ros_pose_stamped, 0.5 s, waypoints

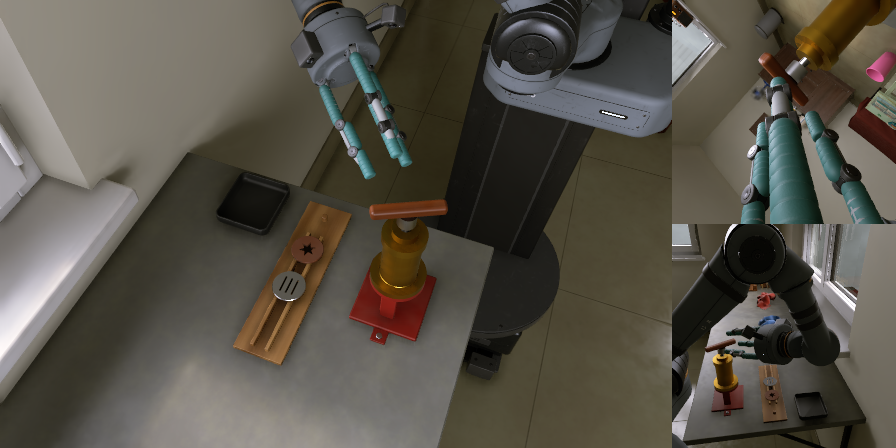R 427 -172 269, 66 67 -34, -24 -24 -94, 46. Base. Camera 929 -47 826, -55 -21 -81, -37 93 1
pose: {position: {x: 0.4272, y: -0.1724, z: 0.2692}, orientation: {x: -0.756, y: 0.310, z: -0.218, w: 0.534}}
gripper: {position: 0.0456}
base: {forward: 0.0000, left: 0.0000, turn_left: 0.000}

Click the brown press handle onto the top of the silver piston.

pose: {position: {x: 0.4229, y: -0.1762, z: 0.2883}, orientation: {x: -0.793, y: 0.326, z: -0.197, w: 0.476}}
base: {forward: -0.0002, left: 0.0000, turn_left: 0.000}
